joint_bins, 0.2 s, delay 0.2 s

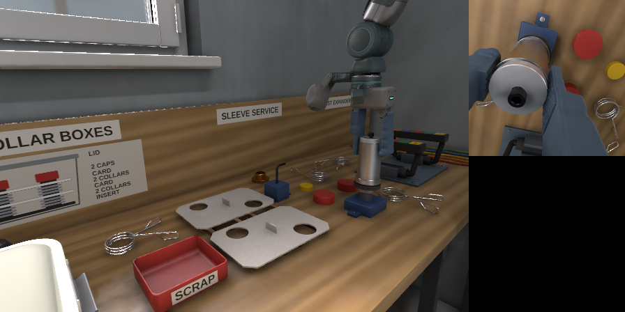R joints 20 35 119 1 26 89, 474 -158 931, 0 1 -100, 94 -33 0, 50. Torso joints 262. Camera 360 553 1099, 55 -80 -25, -83 -56 -4

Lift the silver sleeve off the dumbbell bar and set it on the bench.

128 127 127 128 130 129 115 128
